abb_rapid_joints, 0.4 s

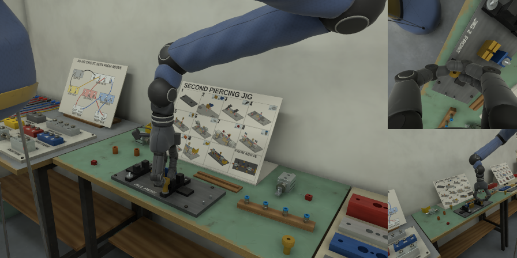R joints 67 59 -104 129 -69 -30 150, 453 -304 62, 0 0 -100, 100 9 0, 5, tips 0 -16 159, 15 -2 154, -15 24 163. Torso joints 883. Base. Camera -317 -604 521, 91 25 -34, 27 -96 2
MoveAbsJ [67.5,59.2,-104.1,128.5,-69.5,-29.9,150.1], vmax, fine, tool0;
g_MoveTo 5.0;
Set_thumb [0.0,-16.0,158.8];
Set_index [15.2,-1.5,153.8];
Set_middle [-15.2,24.5,163.4];
Set_torso [883.2];
Set_base [0.0,0.0,0.0];

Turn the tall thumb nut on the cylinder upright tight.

MoveAbsJ [67.1,58.6,-104.0,127.4,-69.5,-29.4,150.6], vmax, fine, tool0;
g_MoveTo 9.3;
Set_thumb [0.0,-19.0,158.7];
Set_index [15.2,1.5,154.0];
Set_middle [-15.2,26.3,163.2];
